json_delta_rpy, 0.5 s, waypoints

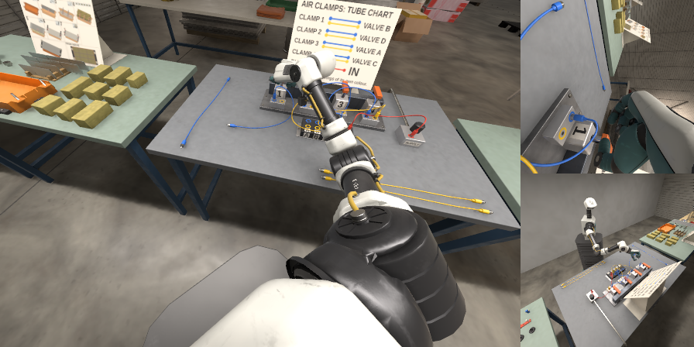R 608 -572 134, 48 -54 -69, 78 62 5, 13, tips 17 27 106, 17 67 108, 6 43 74, -10 40 66, -22 39 60. Base. Camera 102 -51 503, 43 -38 -82, -59 -80 6

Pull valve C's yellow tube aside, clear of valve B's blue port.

{"arm": {"position": {"x": -85.5, "y": -64.7, "z": 11.6}, "rotation": {"roll": 22.4, "pitch": 18.7, "yaw": -11.1}, "thumb": {"thumb_x": -0.1, "thumb_y": -0.4, "thumb_z": 0.3}, "index": {"index_x": 0.1, "index_y": 0.1, "index_z": 0.0}, "middle": {"middle_x": 0.0, "middle_y": 0.5, "middle_z": -0.4}, "ring": {"ring_x": 0.0, "ring_y": 0.1, "ring_z": 0.0}, "little": {"little_x": 0.2, "little_y": -0.1, "little_z": 0.0}}}
